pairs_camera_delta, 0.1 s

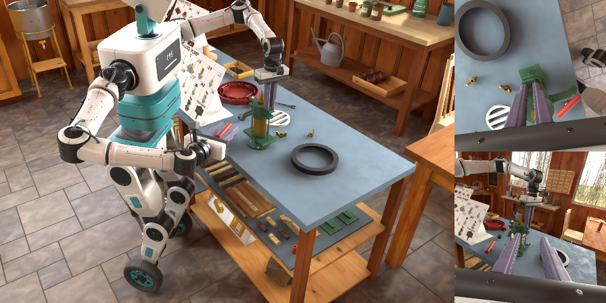R 2 -76 1291, 46 -41 79, 89 26 -38, 40. L 175 -189 1638, 0 81 59, -92 23 -32, 12. Base. Camera 1037, -1 -81 -59

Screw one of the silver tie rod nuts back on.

R: position x=+0 y=+0 z=+0 rotation rx=+0.0 ry=+0.1 rz=+0.1 | L: position x=+0 y=+2 z=-3 rotation rx=-0.2 ry=+21.7 rz=+16.1 grip=-12 | base forward=+0 left=+0 turn_left=+0.0
